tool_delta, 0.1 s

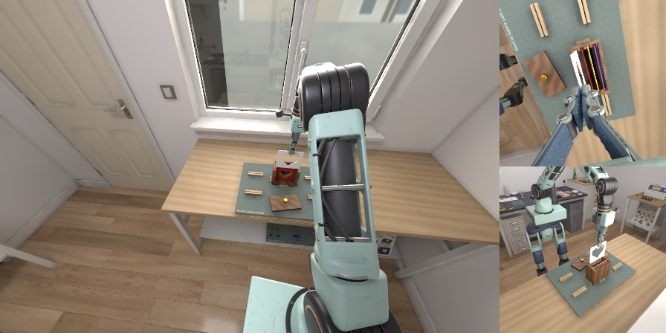R 196 497 596, 0 100 0, 11 0 99, 1. Base. Camera 767, 0 71 70, 100 0 0

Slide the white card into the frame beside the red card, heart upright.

R500499503500500500499 B500500500
